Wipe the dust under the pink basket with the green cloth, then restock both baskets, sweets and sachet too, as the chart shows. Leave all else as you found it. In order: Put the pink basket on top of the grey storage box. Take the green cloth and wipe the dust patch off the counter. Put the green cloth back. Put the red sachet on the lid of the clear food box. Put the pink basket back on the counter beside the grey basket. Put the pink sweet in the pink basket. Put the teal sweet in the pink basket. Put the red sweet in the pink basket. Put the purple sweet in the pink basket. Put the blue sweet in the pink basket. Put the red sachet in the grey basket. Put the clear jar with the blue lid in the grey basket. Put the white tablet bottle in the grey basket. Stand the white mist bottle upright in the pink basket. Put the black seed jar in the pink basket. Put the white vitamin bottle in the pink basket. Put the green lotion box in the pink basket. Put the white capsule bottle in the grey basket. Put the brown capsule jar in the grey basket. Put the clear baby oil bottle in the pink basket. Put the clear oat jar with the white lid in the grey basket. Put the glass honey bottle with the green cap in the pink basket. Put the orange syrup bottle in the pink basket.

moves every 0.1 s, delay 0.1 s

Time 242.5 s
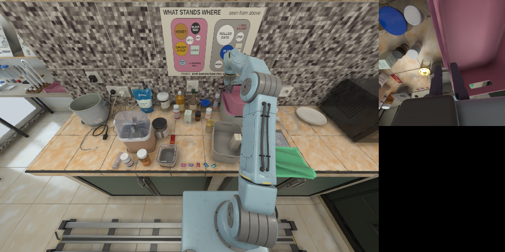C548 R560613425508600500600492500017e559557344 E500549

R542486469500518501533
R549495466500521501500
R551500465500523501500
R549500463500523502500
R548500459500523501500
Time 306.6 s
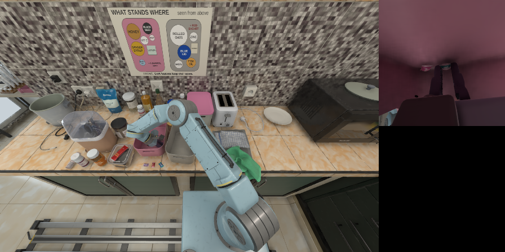C548 R457671359556583502497500600016e493582342 E500549

hold
hold
R500500500500500500510
R500500500500500500507
hold
hold
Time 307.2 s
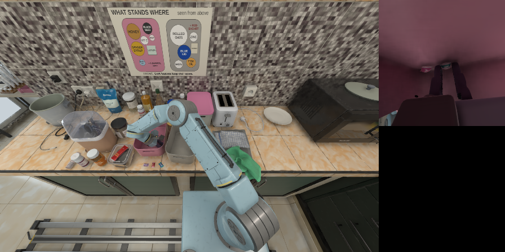C548 R457671359556583502497500600023e493582342 E500549

R500495500
R500488499
R500478498
R500469499e507481495
R499460499500502501505
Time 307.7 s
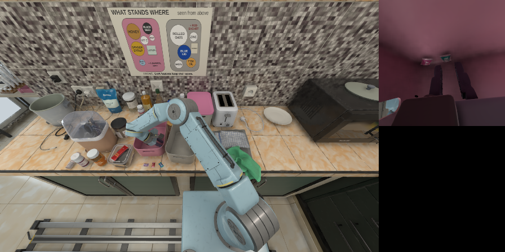C548 R457666358556583502497500600024e494578341 E500549

R499449498500504501500
R497451492500511504500
R494469485500522508500
R493485482502529510500
R492494479503531511500e523493508
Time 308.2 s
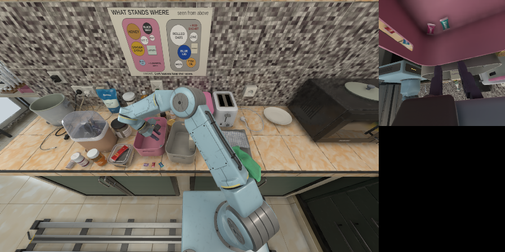C548 R455644355549587493515500599029e500564337 E500549

R491497478504532511500e524493508
R491500480506532511500e522490504
R490501480507532510500e520488500
R491501481508531509500e516486497
R492502482509532508500e512484493
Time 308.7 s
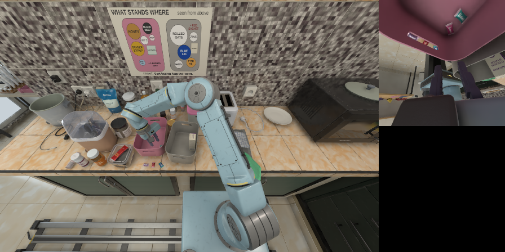C548 R451642343522596480568499574029e512559339 E500549

R492504482510532507500
R492511482510531505500e495482481
R492523483511531504500e479481472
R494532485510528502500e471488472
R496536489508521501500
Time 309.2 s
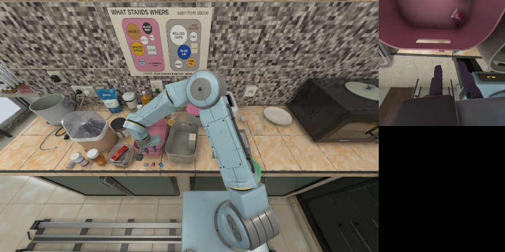C548 R446648333502600492597500523029e511550330 E500549

R498534495505513501500
R499528498
R500518499
R501508500
hold
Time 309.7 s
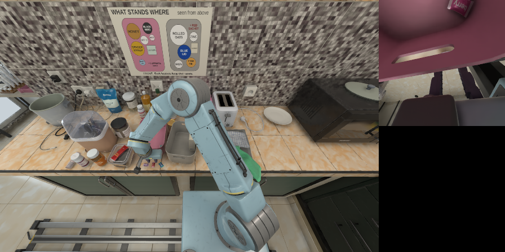C548 R445664330500600500600500502029e500553326 E500549

R500500500
hold
R500504500500501500500
R500513499500502500500
R500518499
R500517500
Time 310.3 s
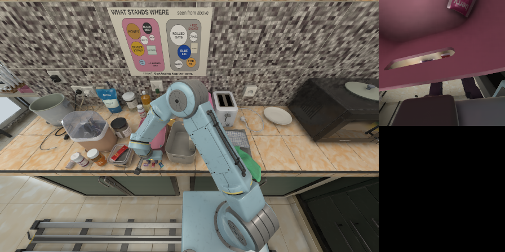C548 R445667330500600500600500501029e498554326 E500549

R500513500
R500510500
R500506500
R501503500
hold
